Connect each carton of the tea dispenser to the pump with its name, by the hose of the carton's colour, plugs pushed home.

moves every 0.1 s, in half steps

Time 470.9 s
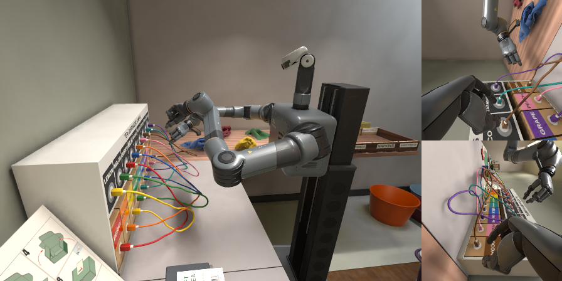C520 R446610563421559482504475403013t517526624i525567625m506544575r487540567e566577605 L453568503423563492523517404012t517474623i525434625m506456575r487460567e515575409

R522498526512488508500 L524496509
R508502512 L509500505
R500504508 L500502503
hold
hold
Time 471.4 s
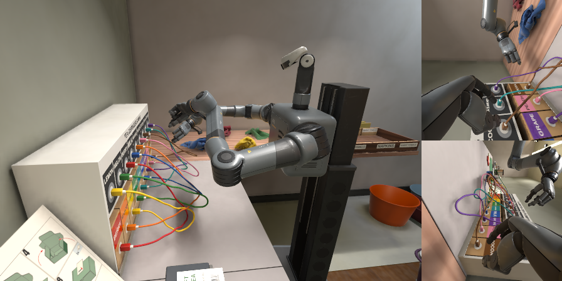C520 R448609565420557481508479403013t517526624i525567625m506544575r487540567e569576606 L455567503423563492523517404012t517474623i525434625m506456575r487460567e515575409

hold
hold
hold
hold
hold
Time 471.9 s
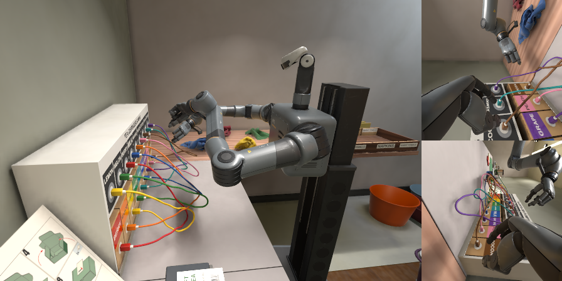C520 R448609565420557481508479403013t517526624i525567625m506544575r487540567e569576606 L455567503423563492523517404012t517474623i525434625m506456575r487460567e515575409

hold
hold
hold
hold
hold
